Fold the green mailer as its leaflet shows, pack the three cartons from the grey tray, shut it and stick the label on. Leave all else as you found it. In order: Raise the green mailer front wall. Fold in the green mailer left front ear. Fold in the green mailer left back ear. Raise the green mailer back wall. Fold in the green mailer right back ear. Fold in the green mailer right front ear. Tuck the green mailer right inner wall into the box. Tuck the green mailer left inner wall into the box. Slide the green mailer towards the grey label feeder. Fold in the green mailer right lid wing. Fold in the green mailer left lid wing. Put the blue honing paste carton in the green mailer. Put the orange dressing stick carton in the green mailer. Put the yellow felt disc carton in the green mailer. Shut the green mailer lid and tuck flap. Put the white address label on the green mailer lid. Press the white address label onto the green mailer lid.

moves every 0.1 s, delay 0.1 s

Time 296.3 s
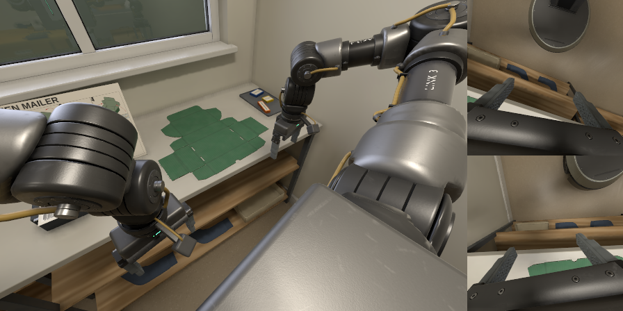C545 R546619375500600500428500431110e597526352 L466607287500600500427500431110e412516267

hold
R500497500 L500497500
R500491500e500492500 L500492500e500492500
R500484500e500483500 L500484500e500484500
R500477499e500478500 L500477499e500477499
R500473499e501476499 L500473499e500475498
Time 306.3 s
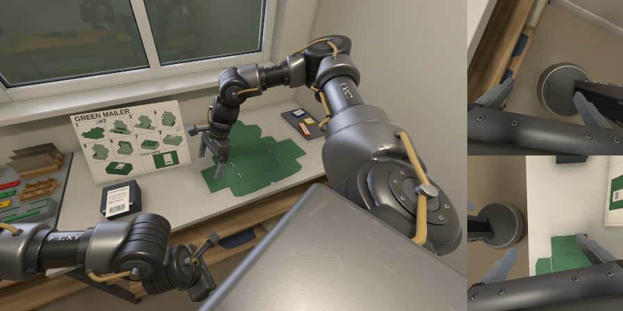C545 R478630364471594481445500584110e556544372 L485655287528594519554500416110e407569272

B526502575
B528502578
B528502579
B528502581
B529502584
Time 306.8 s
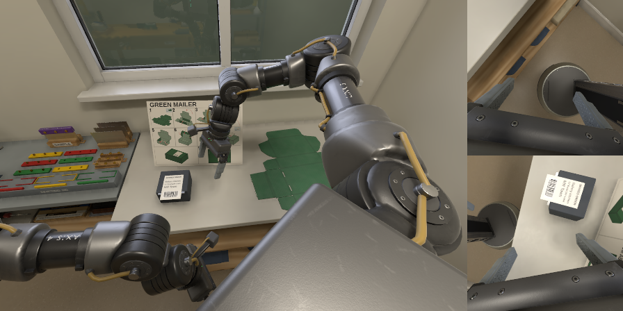C545 R478630364471594481445500584110e550544374 L485655287528594519554500416110e404569270

B528502582
B528503582
B528503582
B527502577
B526502572
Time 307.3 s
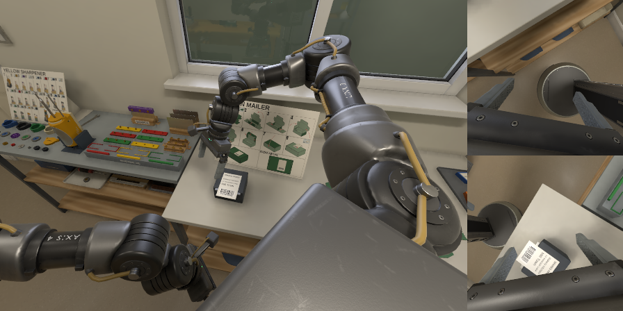C545 R478630364471594481445500584110e552544374 L485655287529594519554500416110e405569270

B525502570
B523502566
B520502560
B518502553
B516502546
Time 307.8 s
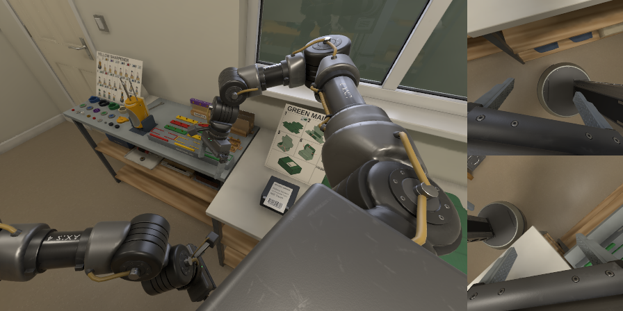C545 R479630364472594481445500584110e553544373 L485655287529594519554500416110e406569270

R502499499 B514501539
B511501532
B509501525
B506501518
R502500500 L502500499 B503501510
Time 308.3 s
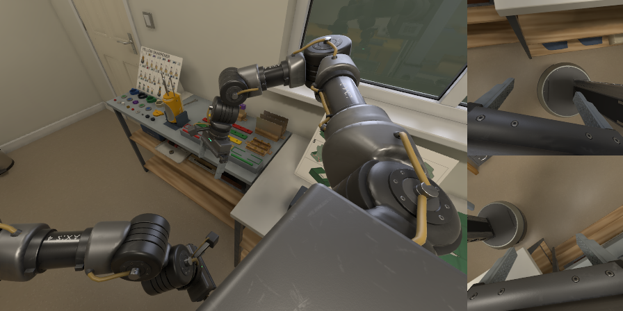C545 R479630364471594481445500584110e556544372 L485655287529594519554500416110e407569272

B498501505
B490501505
B481501509
L501499498500500500500 B472500515
B463500521
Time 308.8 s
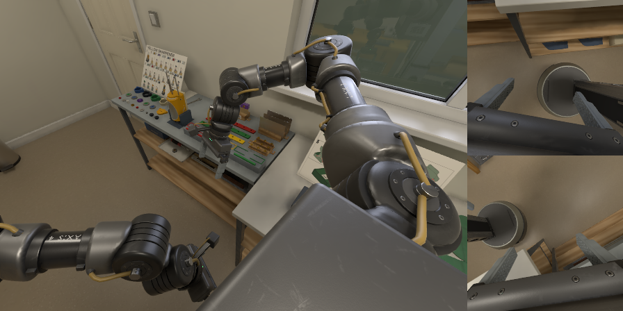C545 R479631364471594481445501584110e557544371 L485655287529594518554500416110e407569271

R499498497 B455499523
L500499499 B447499526
B441498528
B437498528
B434498528
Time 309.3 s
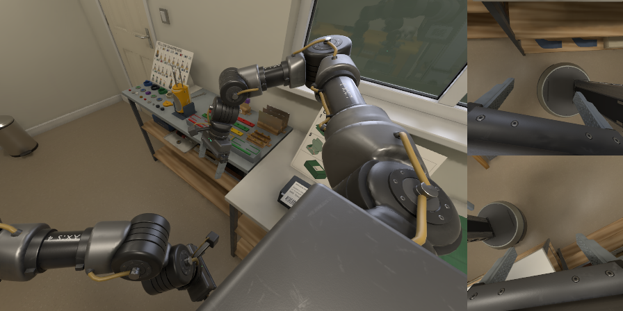C545 R479630364471594481445500584110e558544370 L485655287529594519554500416110e409569268

B431498529
B430497530
B431497529
B432497526
B436497523
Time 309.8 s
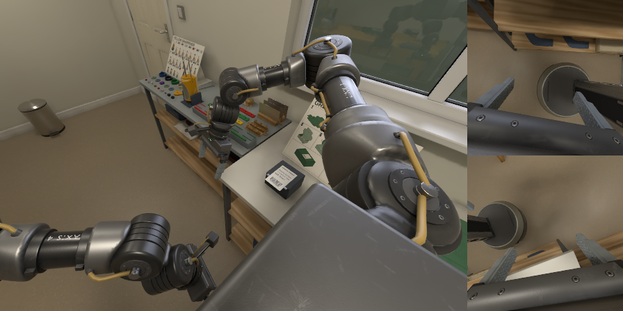C545 R479630365471594481445500584110e557544373 L485655287529594519555500416110e407569273

R500500501 B440498521
B445498518
R500500501 B452498517
B459498515
B468499509
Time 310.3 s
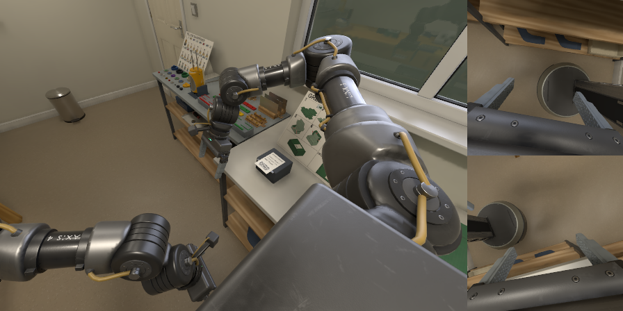C545 R479630365471594481445500584110e557544371 L485655287528594519555500416110e407569271

B477499505
B487499503
B495499501
B501499495
B502499489
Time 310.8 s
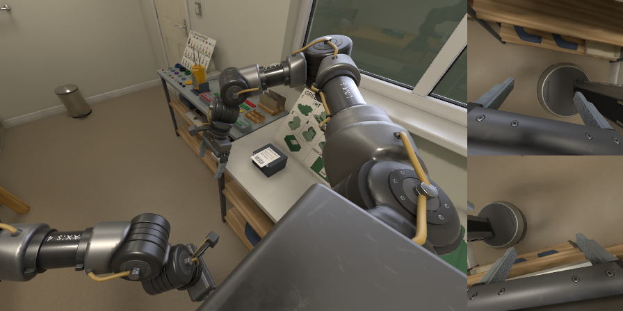C545 R479630365471594481445500584110e557544372 L485655287529594519555500416110e407569273

B502499482
B503499474
R503500499500501500500 B504499466
L501500500 B504499459
B504499454
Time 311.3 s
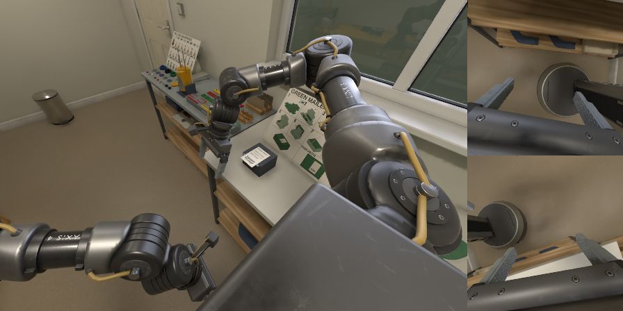C545 R479630365471594481446500584110e560544372 L485655287529594519555500416110e408569274

R500499500 L501500500 B505499447
R501499500 B506499442
B507499436
B507499432
B507498427
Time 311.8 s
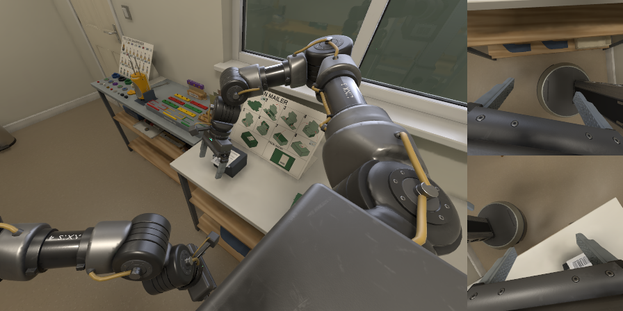C545 R479630365471594481446500584110e561544371 L485655287529594519555500416110e408569275

B507498424
B507498421
B507498420
R501500500 L500500500500501500500 B508498418
B508498418
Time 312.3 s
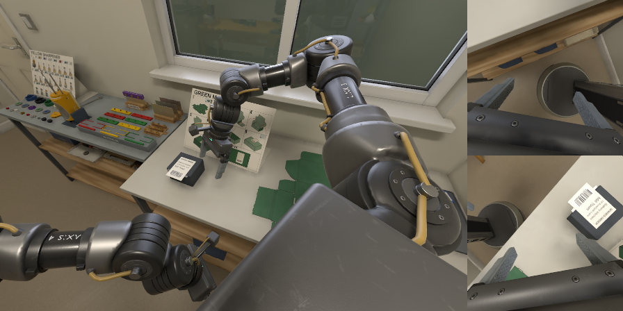C545 R479630365471594481446500584110e558544372 L485655287529594518554500416110e407569272

L500500500 B508498417
R500499499 B508498417
B507498419
B507498422
B507498423
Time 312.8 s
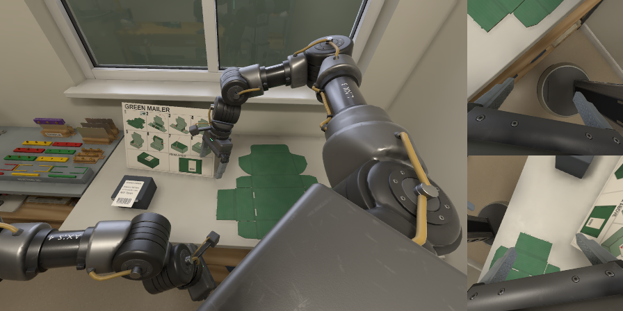C545 R480630364471594481446500584110e562544370 L485655287529594518554500416110e408569275

B506498427
B506498430
B506498433
B505498438
R499500500 B504498445
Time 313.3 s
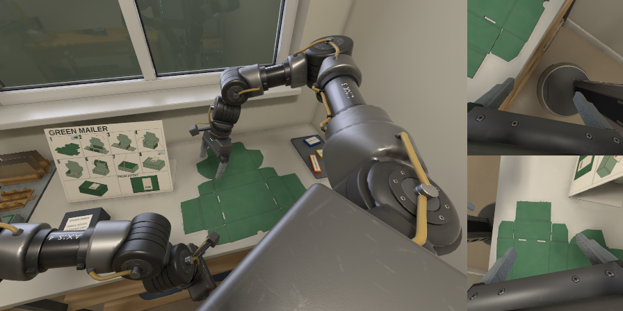C545 R480630365471594481446500584110e561544371 L485655287529594518554500416110e408569274

B504498449
B503498456
R499500499 B502498463
B501498469
L499499499500499500500 B501498475
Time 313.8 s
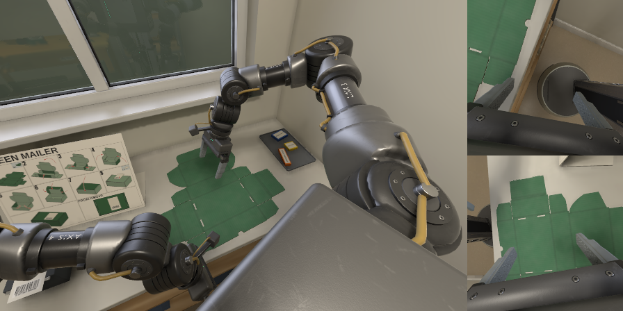C545 R479630365471594481446500584110e559544371 L485655287529594518554500416110e408569273

B500498483
R498500499 B500498491
R498500499
hold
R500499500
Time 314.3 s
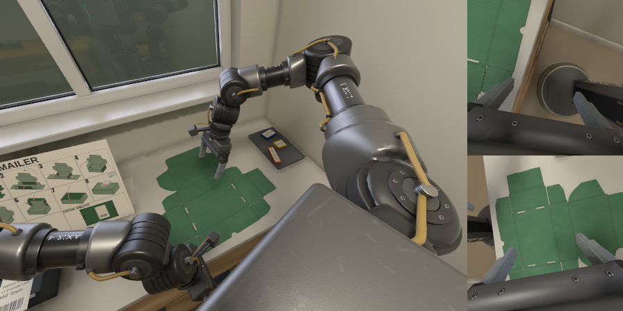C545 R479630364471594481446500584110e557544372 L485655287529594518555500416110e407569272

hold
hold
hold
hold
R500502500500500500491 L500500500500500500488 B500500500
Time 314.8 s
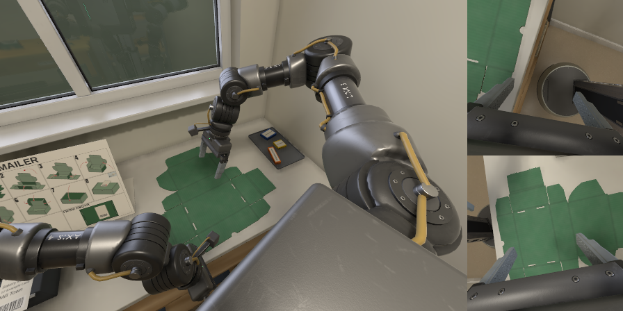C545 R479630364471594481446500584110e557544372 L485655287529594518555500416110e407569272

R499512499 L500501499
R498525498500500500476 L501502499500500500476
R497538497500501500500
R497546497500501500479 L500502499500501500482
R497549497 L500502499
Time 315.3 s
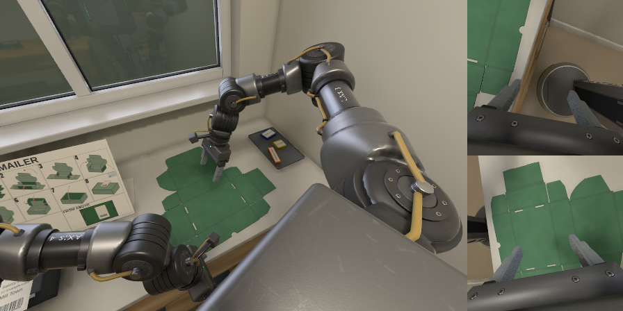C545 R478642364471594481447501585079e554552373 L485656287529594518554500416079e407570272

R496549497501501500484 L501502499500500500488
R496549497e486526499 L501502499
R497548497e486527498 L501502498500500500488
R498536498e490521498 L500502499
R500525499e495516498 L500502499500501500488
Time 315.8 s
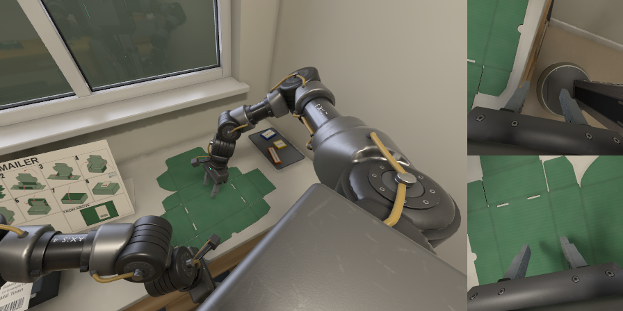C545 R476668362472594482447500585056e546567373 L486657286529594518554500416051e408571272

R500516500e495508499 L501502499
R500513500e496506499 L501502499500500500488
R500511500e497506499 L501503499500500500500
R499513498e498510498 L501504499500501500489
R495513491e495511498 L501506501
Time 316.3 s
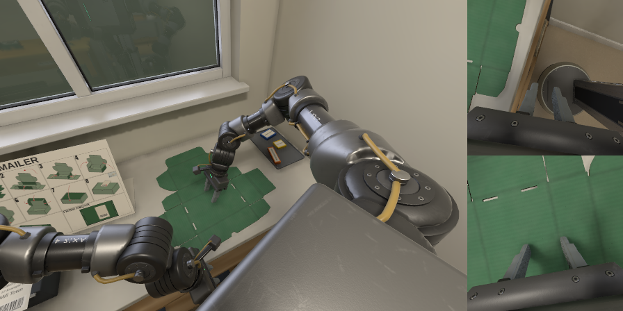C545 R476673363471594482447500585056e544569373 L486658287529594518553500415020e408573273

R490513481e491511498 L501507503500500500491
R486514472e487511498 L502509504
R485514468 L503511504500500499495
R484514467 L504515507
R499501502500500500500 L497497500500500500500 B500500500
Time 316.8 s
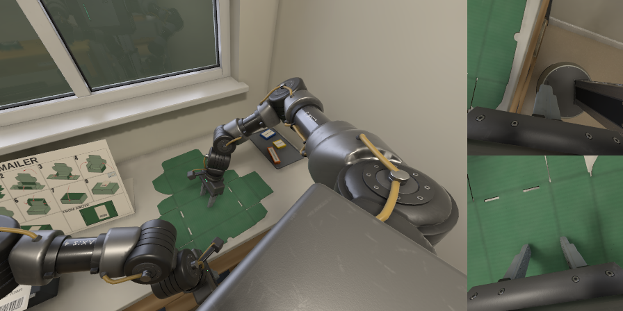C545 R473673357472594483447500585056e541570373 L488663288529594518553500415000e409577272

hold
hold
hold
L501500500
R500503500 L501501501
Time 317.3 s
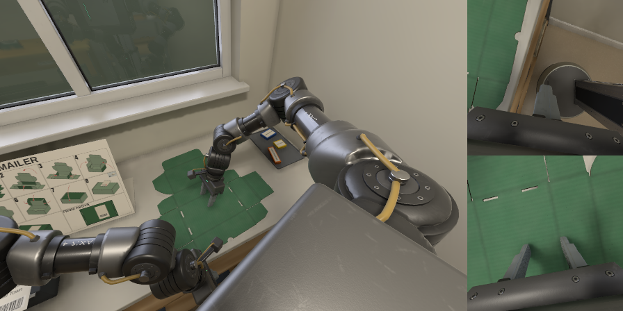C545 R473673357472594482447500585056e541569372 L487661287529594518553500415000e409575272

R500507500 L501503501
R499510497 L501505502
R495510491 L501507503
R491510483 L501508504
R489510478 L501509505
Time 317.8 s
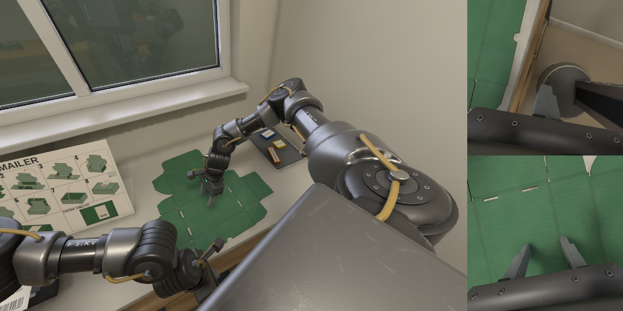C545 R471673355472594483447500585056e539570372 L488664288529594518553500415000e409577272

R488510476 L501510505
R488510476 L501510504
R488510476 L501509504
R499501501500500500500 L499500501
hold
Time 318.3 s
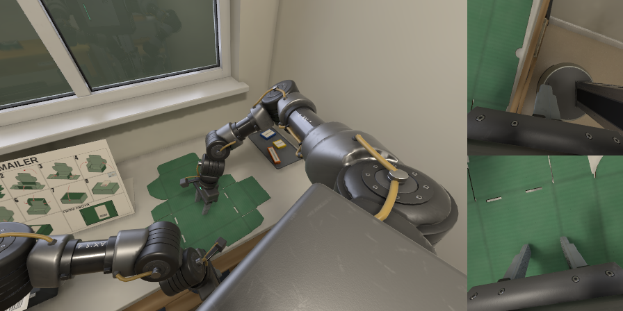C545 R468673349473595483447500585056e536571372 L489668289529594518553500415000e411580272

hold
hold
hold
L500501500
R500502500
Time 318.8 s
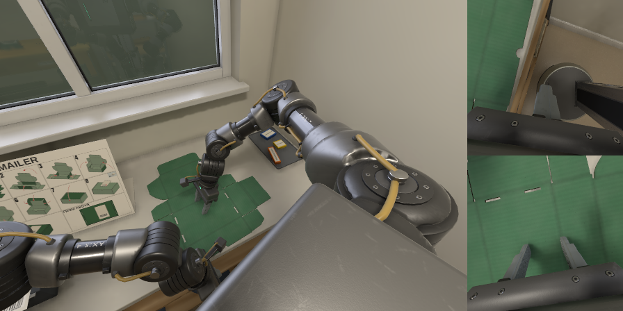C545 R468673349473595483447500585056e536571372 L489667289529594518553500415000e411580272

R500504499 L500502501
R499504495 L501503501
R496504490 L500503501
R494504486 L500503501500501500500
R494504485 L500504501
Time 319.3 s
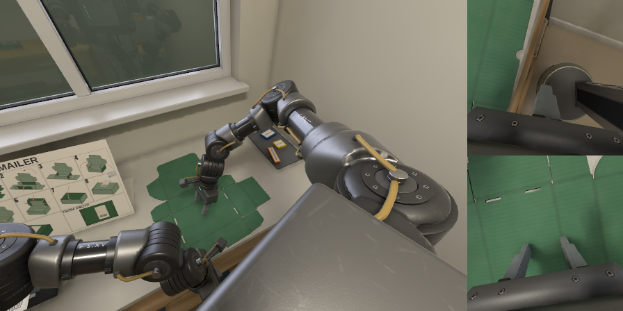C545 R467673347473595483447500585056e535572371 L489668289529594518553500415000e411581271

R494504485 L500504501
R494504485 L500504502
R494504486 L500504501
R495504486 L500504501
R494504486 L500503501500501500500
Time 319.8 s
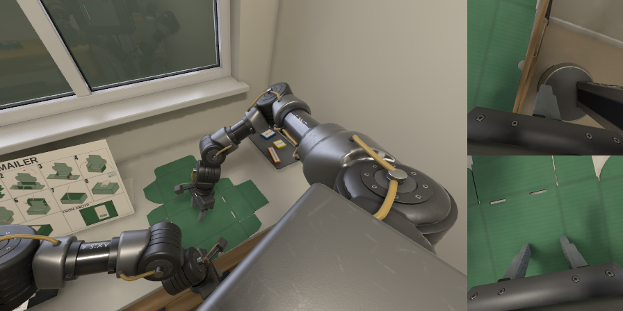C545 R464673341473595483447500585056e531573371 L489670290529594518552500415000e411582271

R494504486 L500503501
R496505491 L500502501
R499506497 L500502501
R500508500 L500502501
R500510500 L500502501
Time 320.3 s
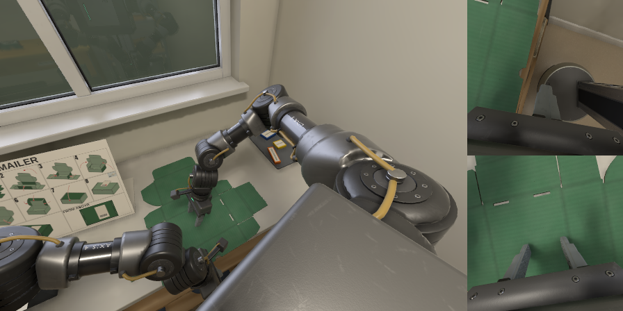C545 R463673337473595483447500585056e529574371 L490671290529594518551500414000e412583271

hold
hold
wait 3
L498500502
hold
hold
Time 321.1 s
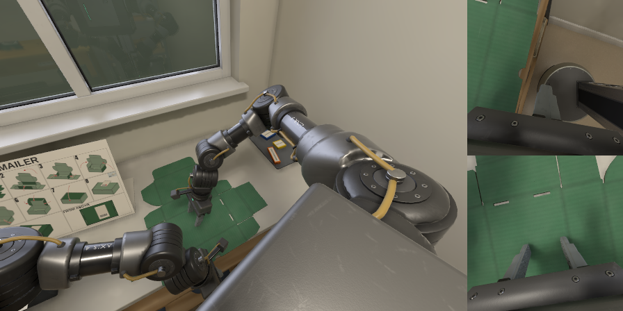C545 R462673338472594483447500585056e529574371 L489672291529594518551501414000e411583271

hold
R500512500 L496508513499501499500
R500513500 L492515524
L490513523
L491504517
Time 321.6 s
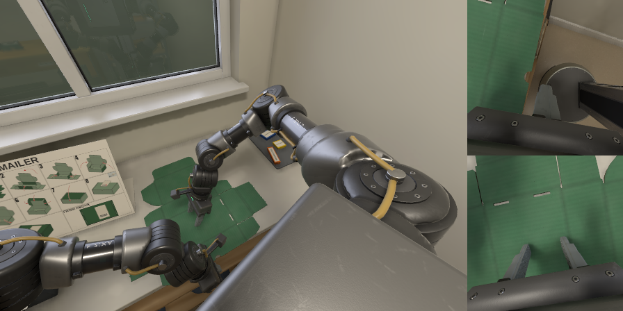C545 R462673338472594483447500585056e529574371 L487675297530594517551500414000e411585271

L494494510
L496487507
L495483508
L494482510
L492481513502500499500
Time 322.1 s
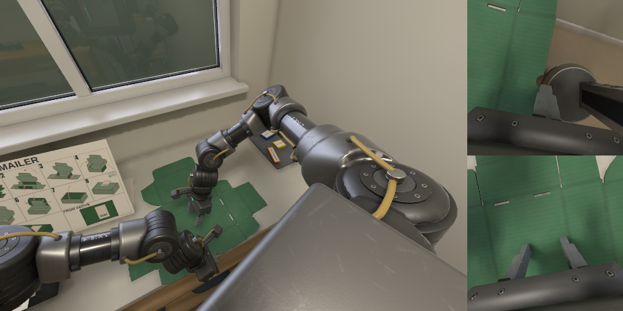C545 R462673338472594483447500585056e529574371 L485670300530594516550499413000e410580272

L490480516503500497500
L488482520504500494500
L486484523505499492500
L483489526507499490500
L480495527509499487500
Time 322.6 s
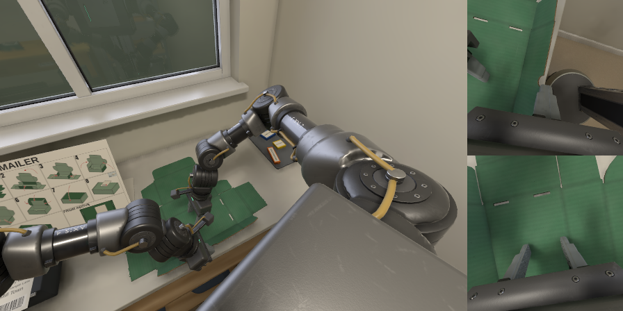C545 R462673338472594483447500585056e529574371 L482660307539590521550498413000e400576268

L478501527509499486500
L479504526509500486500
L481507523508500488500
L483510519507499490500
L486512516505499493500
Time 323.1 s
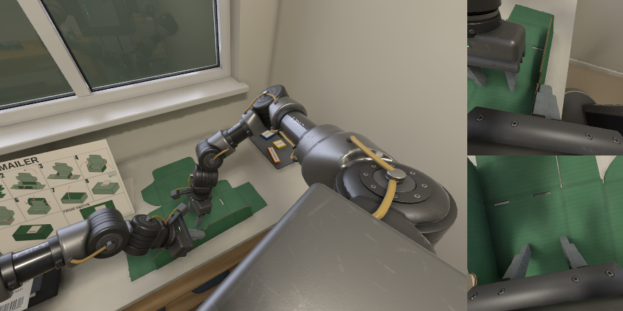C545 R462673338472594483447500585056e529574371 L474660318559574533549499413000e389586256

L488512512
L492509508501499499500
L495504503
L500494494499499501500
L504484485498499503500
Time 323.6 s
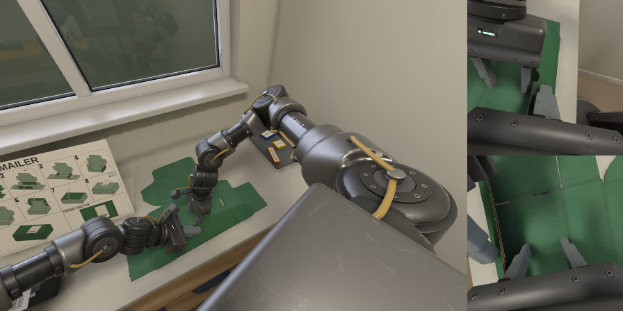C545 R462673338472594483447500585056e529574371 L471663322563569536549500413000e388589254

L504476479
L499474476499500502500
L487483470500500500500e476486481
L476494464501500498500
L470500460501500496500
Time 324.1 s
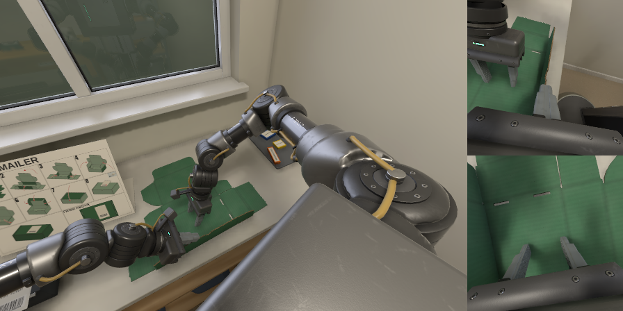C545 R462673338472594482447500585056e529574371 L469652308561571536550500413000e378582246

L469501459501500495500
L470501460502500495500
L472504463502500496500
L478516474501501497500
L486529488
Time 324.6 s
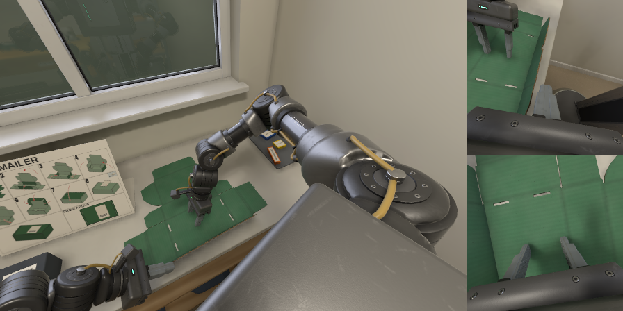C545 R462673338472595483447500585056e529574371 L454653288566565538550500414000e365585221

L492539499500500499500e507520495
L494538507
L484520521
L475500534
L478488541
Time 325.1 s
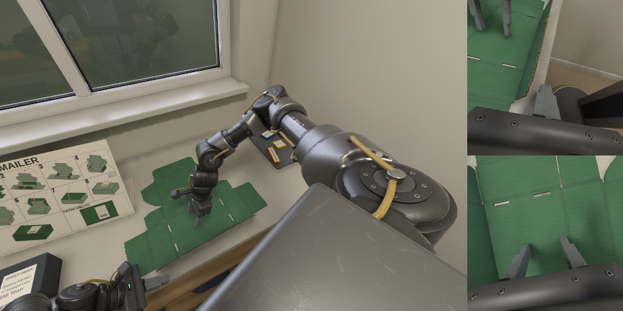C545 R462673338472594483447500585056e529574371 L448667291567564538550500413000e368590223

L491488537
L503489535
L512492533
L519495529
L523499522
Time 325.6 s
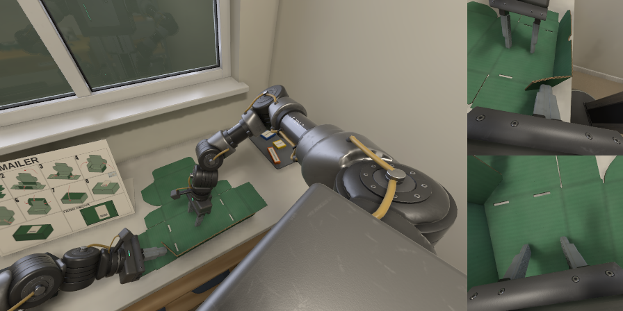C545 R462673338472595483447500585056e529574371 L448662308567564538550500413000e374587236

L526503513
L527505507
L525506501
L521507498
L511506498
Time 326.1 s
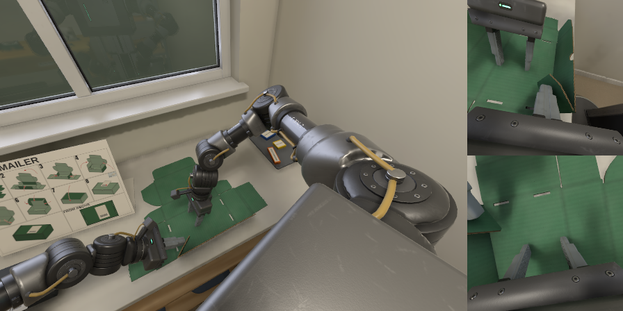C545 R462673338472594483447500585056e529574371 L461663312566564538550500413000e380592242

L502502500
L488498504
L476495505
L467495501
R500512500 L465497493
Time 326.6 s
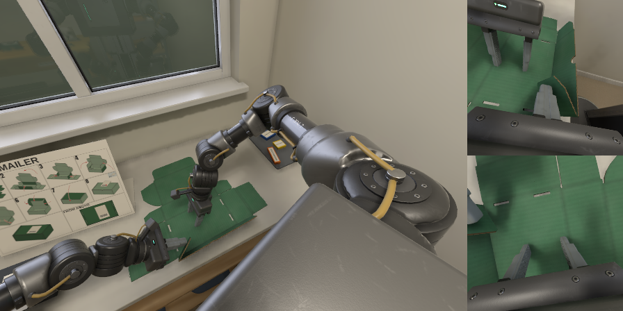C545 R462673338472594482447500585056e529574371 L457662312566564538550500413000e377589240

R500507500 L467498481
R501501499500500499510 L469498475498498500500e479488473
R502495497 L470499489490489503500
R504491494500500500522 L471502509482479505500
R508492493500501501500 L472502522478473506500
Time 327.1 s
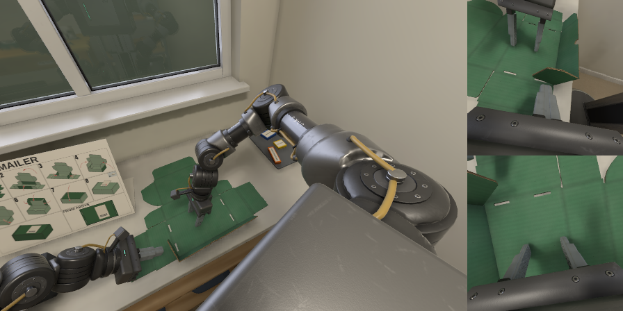C545 R464672336473595483447501585069e531573371 L442661305561569539559494419000e371582232

R514497491499502501514 L472504524477470507500
R515500489499503502500 L471503524480468507500
R513501489 L472504523483467507500
R508505493 L475504521486466506500
R503510497 L477502522488465506500
